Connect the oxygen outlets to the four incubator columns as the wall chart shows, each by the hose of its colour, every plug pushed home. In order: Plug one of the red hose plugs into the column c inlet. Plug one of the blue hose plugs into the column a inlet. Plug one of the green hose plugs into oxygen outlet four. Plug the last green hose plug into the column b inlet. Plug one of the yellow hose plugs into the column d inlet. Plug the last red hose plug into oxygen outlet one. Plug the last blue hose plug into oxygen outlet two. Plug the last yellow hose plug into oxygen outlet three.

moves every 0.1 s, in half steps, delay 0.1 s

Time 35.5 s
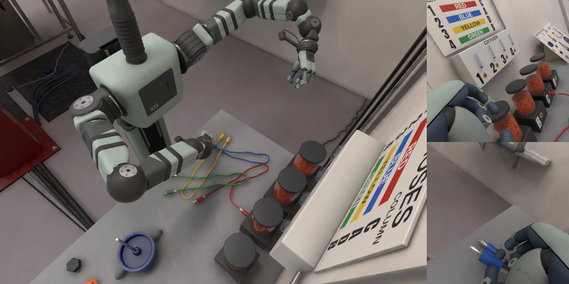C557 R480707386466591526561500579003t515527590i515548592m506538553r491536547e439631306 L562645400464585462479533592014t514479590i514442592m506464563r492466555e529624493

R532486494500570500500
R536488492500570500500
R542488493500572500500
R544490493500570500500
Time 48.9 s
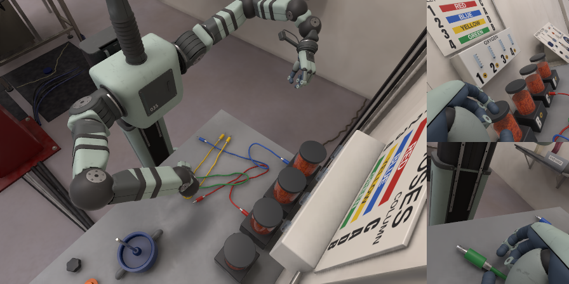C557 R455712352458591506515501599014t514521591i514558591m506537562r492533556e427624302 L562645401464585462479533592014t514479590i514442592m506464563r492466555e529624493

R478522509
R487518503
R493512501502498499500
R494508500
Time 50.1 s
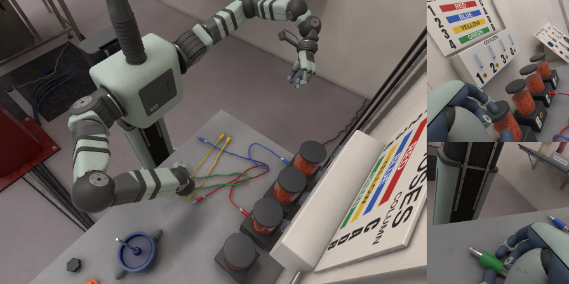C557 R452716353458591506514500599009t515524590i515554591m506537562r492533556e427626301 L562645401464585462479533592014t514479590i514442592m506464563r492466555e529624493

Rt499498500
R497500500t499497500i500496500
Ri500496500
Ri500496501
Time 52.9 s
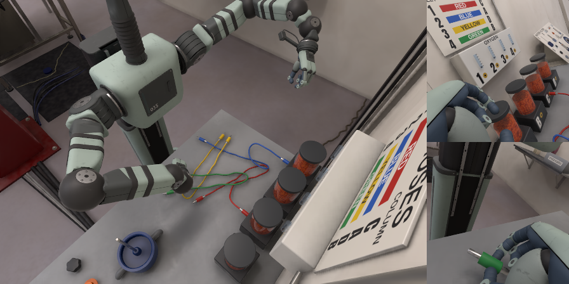C557 R453707353458591509522500598004t515526590i516546593m506538553r492536547e420621300 L562645401464585462479533592014t514479590i514442592m506464563r492466555e529624493

R509438486500550500500
R513432481500564500500
R517432480500570500500
R523436477502572499500
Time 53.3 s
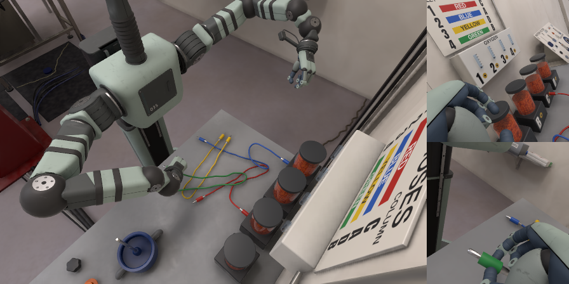C557 R456694350466591525561501579004t515526590i516546593m506538553r492536547e399620298 L562645400464585462479533592014t514479590i514442592m506464563r492466555e529624493

R526442475500572500500
R527446471500572500500
R529448469500572500500
R533450468500572500500
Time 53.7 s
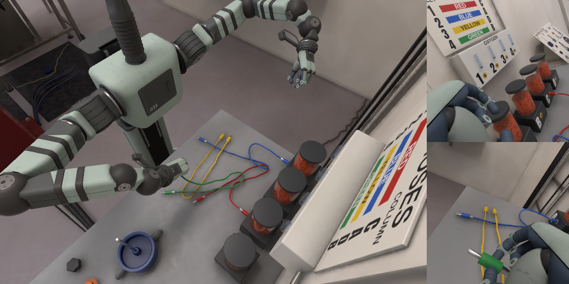C557 R463682344484591539593501538004t515526590i516546593m506538553r492536547e382622300 L562645400464585462479533592014t514479590i514442592m506464563r492466555e529624493

R536452466501570502500e470500508
R541452464501570504500e494490505
R542456463502570511500
R545458460503570516500
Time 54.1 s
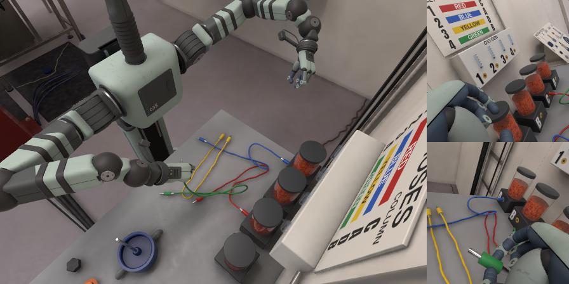C557 R472672336501590544599505487004t515526590i516546593m506538553r492536547e380619301 L562645400464585462479533592014t514479590i514442592m506464563r492466555e529624493

R547462459506568519500
R547462459507568520500i501489493
R547464459510568520500
R548466458513568518500i501490494r500501500
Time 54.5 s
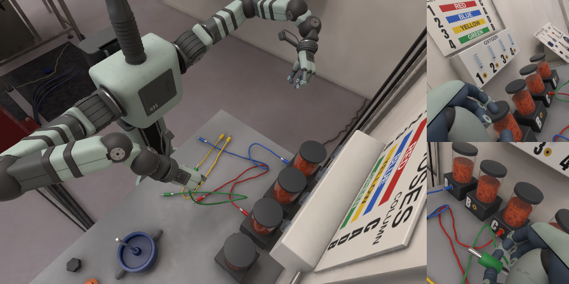C557 R483664327510588546579521442004t515526590i518546593m506538553r492536547e392606304 L562645400464585462479533592014t514479590i514442592m506464563r492466555e529624493

R548470458516568515500
R548472455518570514500e572466519
R548474455519568513500t502509496i503489493
R550476456519568510500t502511495i503487492
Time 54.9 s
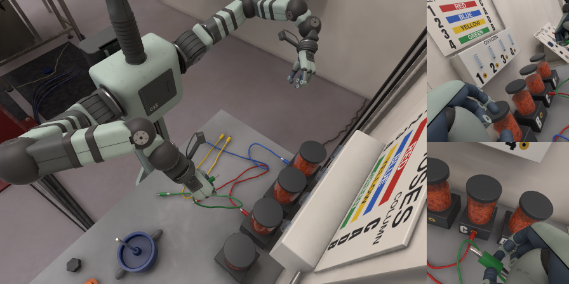C557 R494658318525584549539537416004t515526590i515546593m506538553r492537547e406598308 L562645401464585462479533592014t514479590i514442592m506464563r492466555e529624493

R547478456519568507500t501513494i503486490
R547478456522568504500t502514493i504484489
R545482458523566501500t502516492i504483488
R544486459523568499500t502517491i504483487e562494528
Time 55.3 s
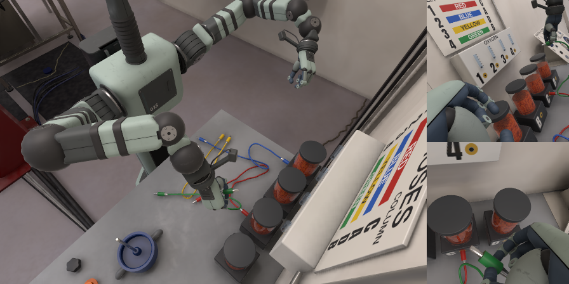C557 R505653308545577544494552415004t515526590i516546592m506538553r492537547e420595313 L562645401464585462479533592014t514479590i514442592m506464563r492466555e529624493

R545488458523568496500e562498528
R551488455522564494500e566502533
R554490452519560494500e573510534
R554492452515552492500
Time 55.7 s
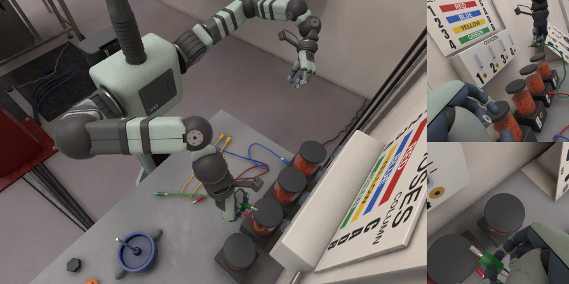C557 R517651298565570530460565436003t515526590i516546592m506538553r492537547e434595320 L562645401464585462479533592014t514479590i514442592m506464563r492466555e529624493

R550496456510540494500
R535498467506526495500
R520498480505516496500
R505496490t502515493i504483488
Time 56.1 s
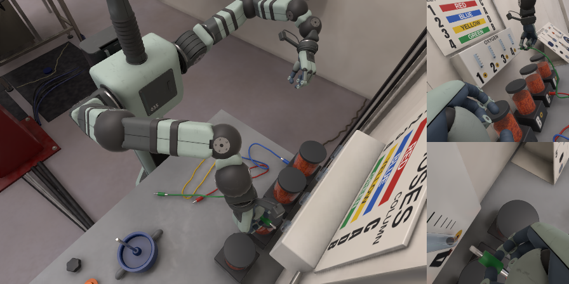C557 R526650291573566519450570450003t515526590i516546592m506538553r492537547e446600326 L562645401464585462479533592014t514479590i514442592m506464563r492466555e529624493

Rt502510495i503487491
R494498500499500498500t501506497i502491494m500500499
hold
hold
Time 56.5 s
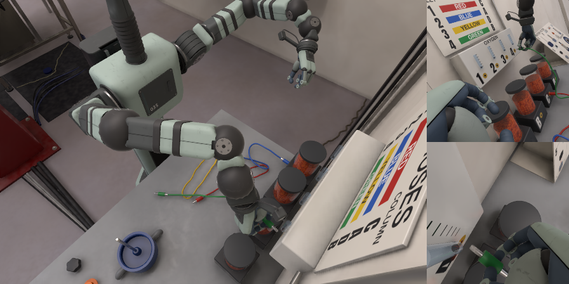C557 R526650290574565518450571450004t515526590i515546592m506538552r492537547e446600326 L562645401464585462479533592014t514479590i514442592m506464563r492466555e529624493

Ri502490494
hold
hold
hold
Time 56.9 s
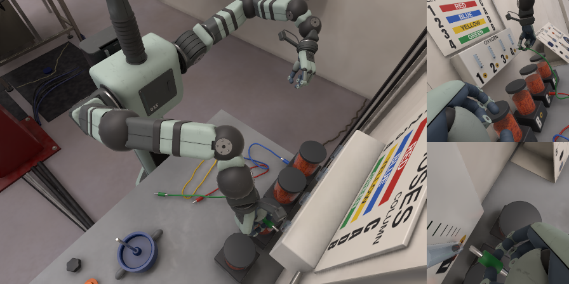C557 R527650290574565518450571450004t515526590i517546593m506538552r492537547e446600326 L562645401464585462479533592014t514479590i514442592m506464563r492466555e529624493

hold
hold
hold
hold
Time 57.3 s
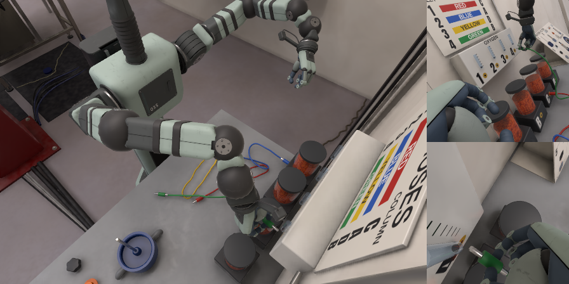C557 R527650290574565518450571450004t515526590i517546593m506538552r492537547e446600326 L562645401464585462479533592014t514479590i514442592m506464563r492466555e529624493

hold
hold
hold
hold
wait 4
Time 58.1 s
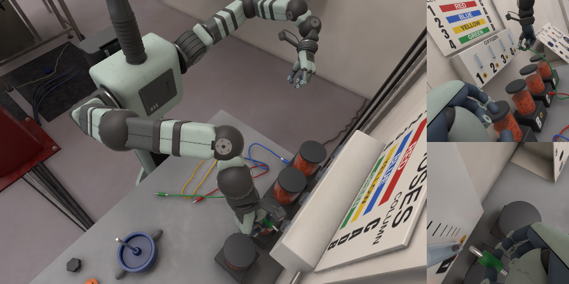C557 R527650290574565518450571450004t515526590i517546593m506538552r492537547e446600326 L562645401464585462479533592014t514479590i514442592m506464563r492466555e529624493

hold
hold
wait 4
Rt502506497i501489493m500500501
hold
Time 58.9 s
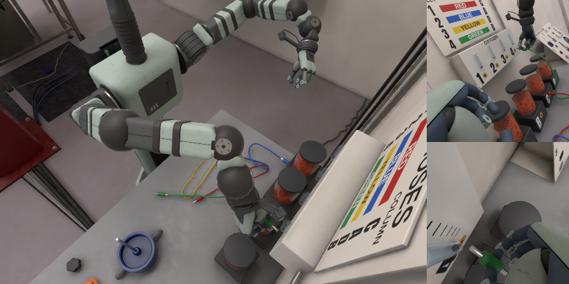C557 R527650290574565518450571450004t515526590i517546593m506538552r492537547e446600326 L562645401464585462479533592014t514479590i514442592m506464563r492466555e529624493

hold
hold
hold
hold
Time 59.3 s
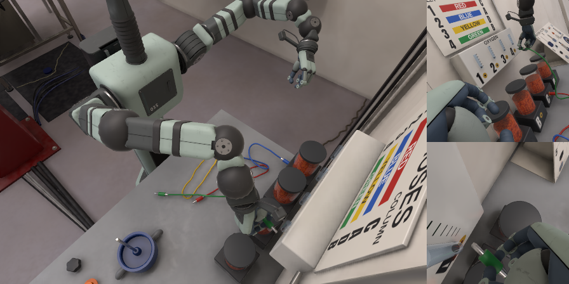C557 R527650290574565518450571450004t516526590i515546592m506538553r492537547e446600326 L562645401464585462479533592014t514479590i514442592m506464563r492466555e529624493

hold
hold
hold
hold
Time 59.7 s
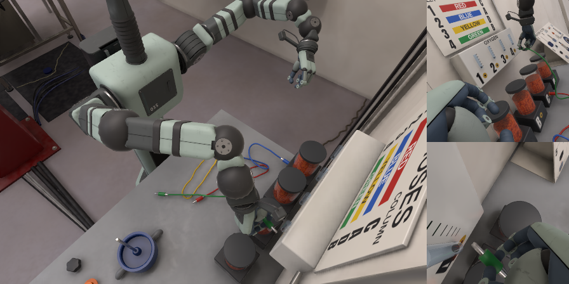C557 R527650290574565518450571450004t516526590i515546592m506538553r492537547e446600326 L562645401464585462479533592014t514479590i514442592m506464563r492466555e529624493

hold
hold
hold
hold
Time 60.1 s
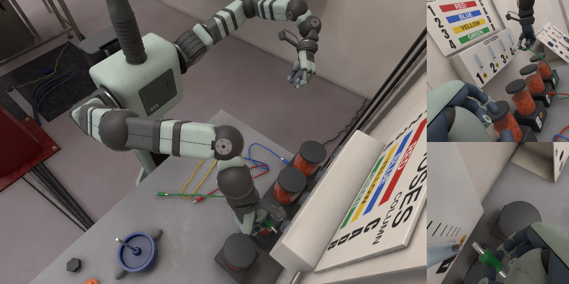C557 R527650290574565518450571450004t517526590i515546592m506538553r492537547e446600326 L562645401464585462479533592014t514479590i514442592m506464563r492466555e529624493

hold
Rt499506498
hold
hold
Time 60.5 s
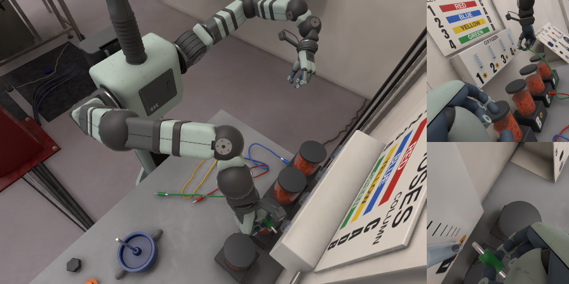C557 R527650290574565518450571450004t516525591i515546592m506538553r492537547e446600326 L562645401464585462479533592014t514479590i514442592m506464563r492466555e529624493

hold
hold
hold
hold
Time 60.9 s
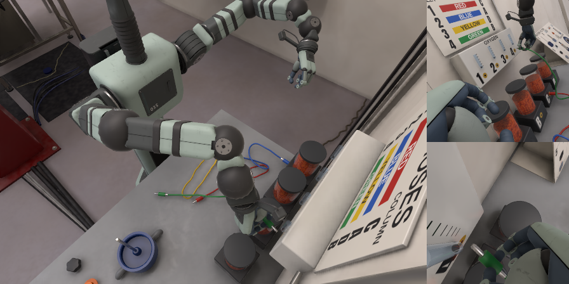C557 R527650290574565518450571450004t515525591i516546592m506538553r492537547e446600326 L562645401464585462479533592014t514479590i514442592m506464563r492466555e529624493

hold
hold
hold
hold
hold
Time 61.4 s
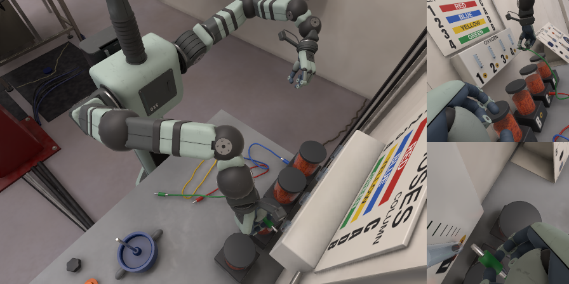C557 R527650290574565518450571450004t515525591i516546592m506538553r492537547e446600326 L562645401464585462479533592014t514479590i514442592m506464563r492466555e529624493

Rt500508496i502491494
hold
hold
hold
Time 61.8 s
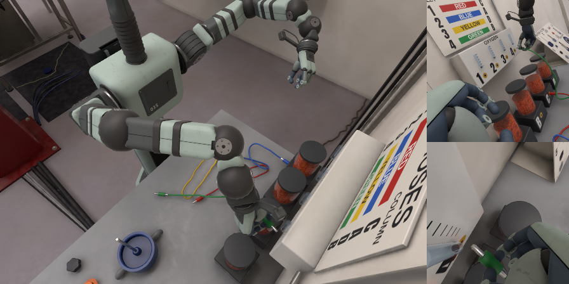C557 R527650290574565518450571450004t515525591i516546592m506538553r492537547e446600326 L562645401464585462479533592014t514479590i514442592m506464563r492466555e529624493

hold
hold
hold
hold
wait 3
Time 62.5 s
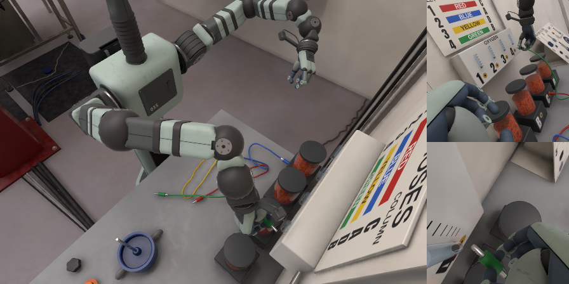C557 R527650290574565518450571450004t515525591i516546592m506538553r492537547e446600326 L562645401464585462479533592014t514479590i514442592m506464563r492466555e529624493

hold
hold
hold
hold
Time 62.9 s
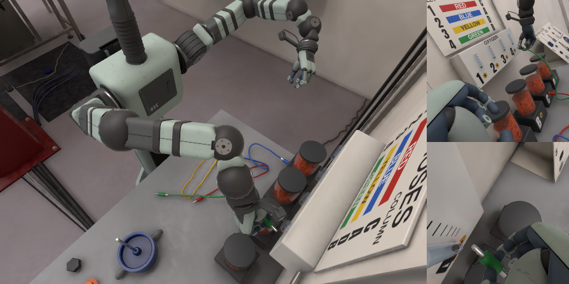C557 R527650290574565518450571450004t514525591i516546592m506538553r492537547e446600326 L562645401464585462479533592014t514479590i514442592m506464563r492466555e529624493

hold
hold
hold
hold
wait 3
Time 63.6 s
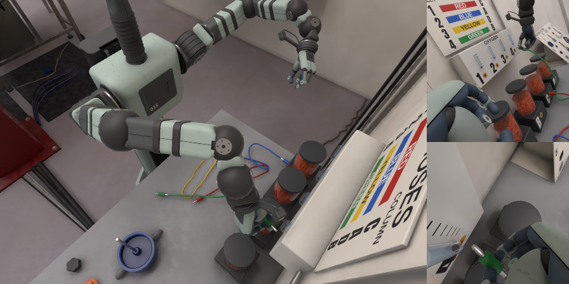C557 R527650290574565518450571450004t514525591i516546592m506538553r492537547e446600326 L562645401464585462479533592014t514479590i514442592m506464563r492466555e529624493

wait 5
R496500501
R497502500
R500504497
R503506497
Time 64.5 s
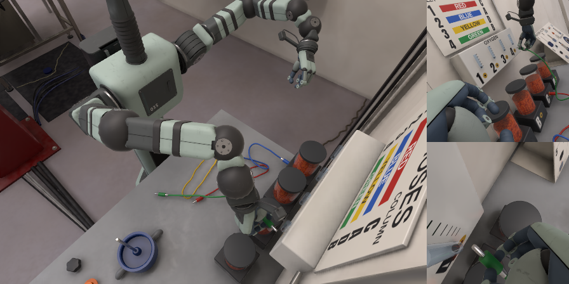C557 R527650290574565518450571450004t514525591i516546592m506538553r492537547e447601326 L562645401464585462479533592014t514479590i514442592m506464563r492466555e529624493

R504506499t502508496i502491496
R503506497
R503506497
R505506496i498490493
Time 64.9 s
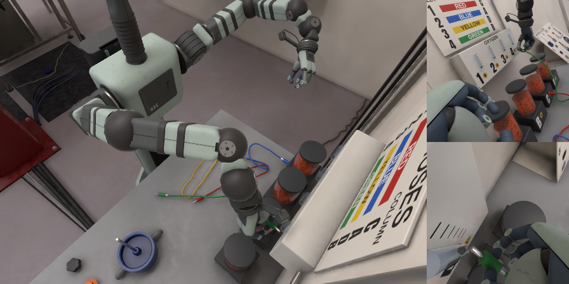C557 R528651290573565518450571450004t515526590i521546593m506538553r492537547e449603327 L562645401464585462479533592014t514479590i514442592m506464563r492466555e529624493

R505504496
R503502495
R500500494i502491495
R498496494
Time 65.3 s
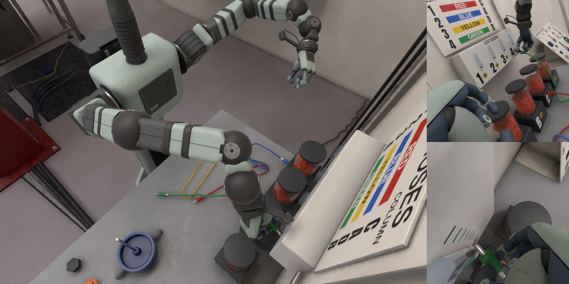C557 R530652288573565518450571450004t515526590i515546593m506538553r492537547e452605329 L562645401464585462479533592014t514479590i514442592m506464563r492466555e529624493

R498492494i502490494
R495492494t502510495i503488492
R493492492t502512495i503486491
R492492494t502513493i503485489
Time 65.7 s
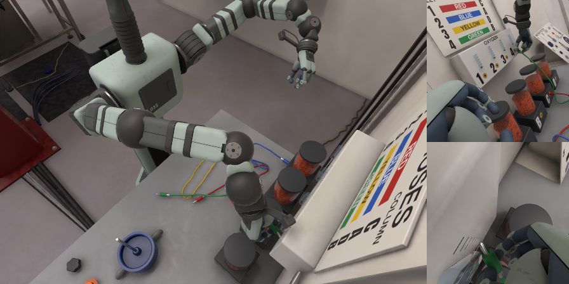C557 R530651287574565518450571450004t515526590i516546593m506538553r492537547e453605330 L562645401464585462479533592014t514479590i514442592m506464563r492466555e529624493

R492492494t502515492i504484488
R492492497t502516492i504483487
R493496498
R494498500501500502500
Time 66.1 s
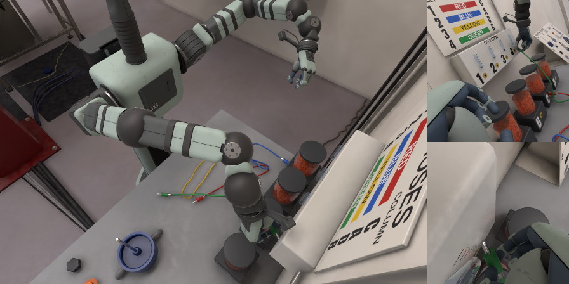C557 R530649286574565518450571450003t515526590i516546592m506538553r492537547e453605330 L562645401464585462479533592014t514479590i514442592m506464563r492466555e529624493

Rt503515493i504484489
R496500501i504483488
Rt502511495i503486491
Ri503487491
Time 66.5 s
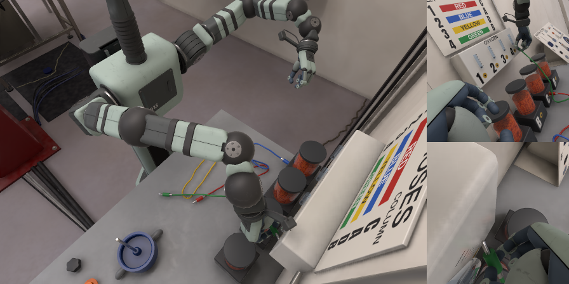C557 R530649286573566518449570450003t515526590i515546592m506538553r492537547e454605331 L562645401464585462479533592014t514479590i514442592m506464563r492466555e529624493

hold
R494500502t501506497i502490494m500500499
R493500504
R488500505
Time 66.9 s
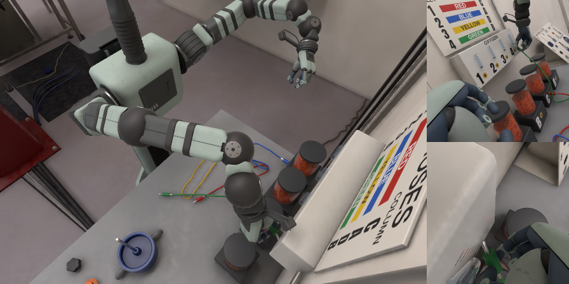C557 R530649286573566518449571450004t516526590i516546593m506538552r492537547e453605330 L562645401464585462479533592014t514479590i514442592m506464563r492466555e529624493

R485500508
R485500510
R487498509
R488498508
